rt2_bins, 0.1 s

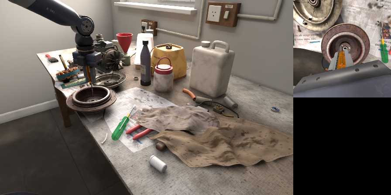R 588 48 125, 0 0 -100, 54 -84 -1, 19. Base. Camera 356 -702 461, 50 71 -49, 82 -57 0

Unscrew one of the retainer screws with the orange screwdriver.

0 128 129 128 128 128 173 254 128 128 128
